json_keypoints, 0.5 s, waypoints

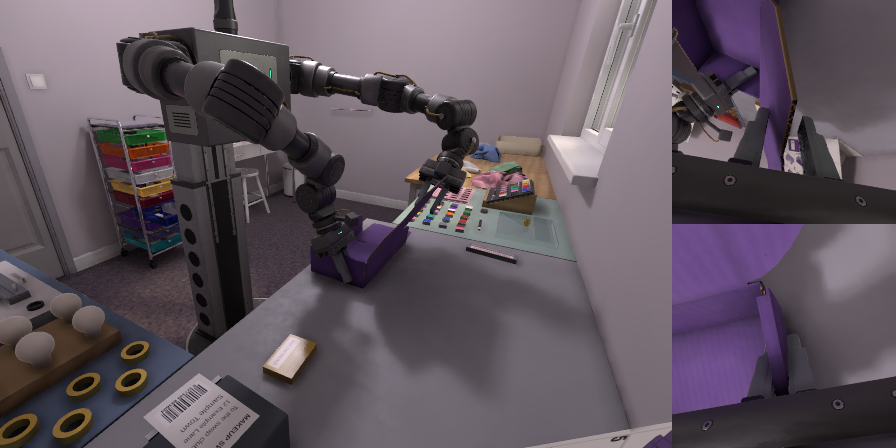R 532 -139 782, 45 -1 -89, 0 -100 0, 9. L 645 60 923, -16 -71 -68, 98 -2 -22, 31. Base. Camera 835 -731 1197, -46 80 -39, 86 51 2
{"right": {"points": [477.6, -138.7, 888.9, 532.0, -124.9, 781.9, 531.9, -153.8, 782.0]}, "left": {"points": [664.7, 145.6, 1005.2, 670.2, 59.8, 917.6, 620.5, 60.6, 928.6]}, "base": [0.0, 0.0, 0.000]}

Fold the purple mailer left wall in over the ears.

{"right": {"points": [475.6, -138.6, 886.0, 532.4, -129.3, 780.2, 532.5, -149.3, 780.4]}, "left": {"points": [685.8, 225.7, 1023.8, 680.6, 135.2, 944.5, 660.9, 138.9, 944.1]}}
